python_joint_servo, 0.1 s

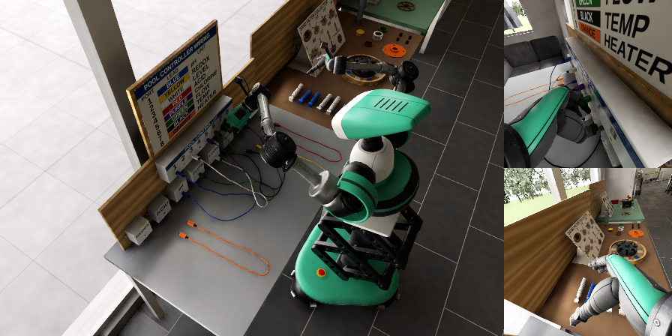R joints 149 86 -111 133 -128 103 -42, 495 -399 263, 70 1 -71, 1 -100 0, 96, tips 15 -12 123, 21 106 124, 4 106 125, -13 107 122, -28 104 102. L joints 134 10 -116 73 -99 96 -28, 664 93 208, 49 -3 -87, -6 -100 0, 12, tips 15 -28 124, 15 -66 125, 6 -43 74, -10 -40 66, -21 -39 59. Torso joints 160. Base. Camera -14 975 1353, 32 -52 -79, -85 -53 0
right.servo_j([2.601, 1.508, -1.938, 2.313, -2.240, 1.794, -0.727])
right.gripper.move(0.096)
right.move_thumb(0.015, -0.012, 0.123)
right.move_index(0.021, 0.106, 0.124)
right.move_middle(0.004, 0.106, 0.125)
right.move_ring(-0.013, 0.107, 0.122)
right.move_little(-0.028, 0.104, 0.102)
left.servo_j([2.338, 0.169, -2.033, 1.282, -1.728, 1.676, -0.495])
left.gripper.move(0.012)
left.move_thumb(0.015, -0.028, 0.124)
left.move_index(0.015, -0.066, 0.125)
left.move_middle(0.006, -0.043, 0.074)
left.move_ring(-0.010, -0.040, 0.066)
left.move_little(-0.021, -0.039, 0.059)
torso.move(0.160)
base.move(0.000, 0.000, 0.000)

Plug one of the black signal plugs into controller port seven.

left.servo_j([2.374, 0.185, -2.079, 1.395, -1.774, 1.639, -0.322])
left.move_thumb(0.016, -0.027, 0.124)
left.move_index(0.015, -0.065, 0.125)
left.move_middle(0.006, -0.043, 0.075)
